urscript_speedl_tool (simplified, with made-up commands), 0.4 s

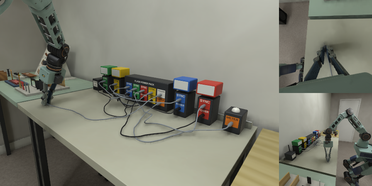R -454 288 851, -38 91 17, 42 0 91, 11. Base. Camera 312, 0 27 96, 100 -2 0

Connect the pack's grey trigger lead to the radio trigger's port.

speedl(in_tool([0.006, 0.000, -0.014, 0.00, 0.00, 0.01]), a=5)
rq_move(255)
set_base([0.000, 0.000, 0.000])
